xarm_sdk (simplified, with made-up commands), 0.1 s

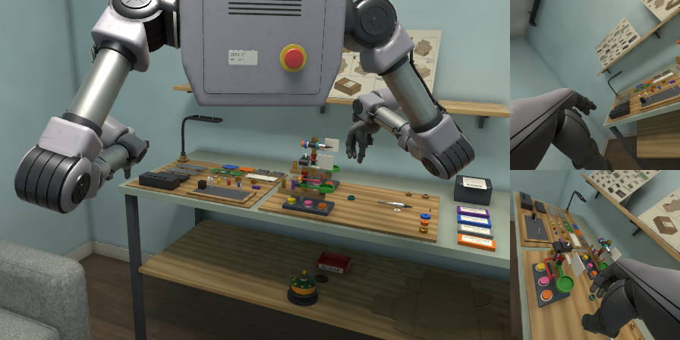R 444 -381 998, 0 2 -100, 99 12 1, 37, tips 15 21 124, 23 73 125, 5 73 126, -11 40 66, -27 37 60. L 339 310 1030, 50 0 -86, -86 0 -50, 96, tips 15 12 123, 26 -105 124, 5 -106 125, -16 -106 122, -40 -102 103. Base. Camera -864 108 1377, 95 -12 -30, -12 -99 2
right.set_servo_cartesian([443.6, -381.1, 998.1, 179.7, -1.0, 97.2])
right.set_gripper_position(329)
right.move_thumb(14.7, 20.8, 124.3)
right.move_index(22.8, 73.0, 125.4)
right.move_middle(5.0, 72.9, 125.5)
right.move_ring(-11.3, 39.9, 65.9)
right.move_little(-27.0, 37.4, 59.7)
left.set_servo_cartesian([339.2, 309.8, 1030.2, -149.8, 0.1, -90.1])
left.set_gripper_position(850)
left.move_thumb(15.1, 12.0, 123.1)
left.move_index(25.9, -105.5, 124.4)
left.move_middle(5.0, -106.2, 125.3)
left.move_ring(-16.1, -106.3, 121.7)
left.move_little(-39.7, -102.1, 103.2)
base.move(0.0, 0.0, 0.0)

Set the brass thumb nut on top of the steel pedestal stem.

right.set_servo_cartesian([415.0, -420.2, 974.5, 179.7, -0.9, 83.8])
right.move_thumb(14.8, 21.1, 124.3)
right.move_index(22.6, 72.5, 125.3)
right.move_middle(5.0, 72.4, 125.5)
right.move_ring(-11.5, 40.0, 65.4)
left.set_servo_cartesian([339.1, 309.9, 1030.1, -149.8, 0.2, -90.0])
left.move_thumb(15.0, 12.0, 123.1)
left.move_little(-39.7, -102.0, 103.2)
base.move(0.1, 0.0, 0.0)
